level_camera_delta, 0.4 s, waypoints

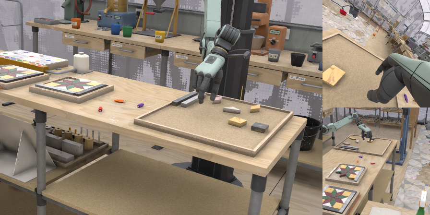R 209 445 1547, -3 100 -3, -64 -4 -77, 37, tips 20 18 149, 20 94 150, 7 52 89, -13 48 80. Base. Camera 535, 2 31 95, 100 -8 0

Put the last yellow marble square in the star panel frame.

R615522442500496499500t500501500i500500500m500500500r500500499 B500500500
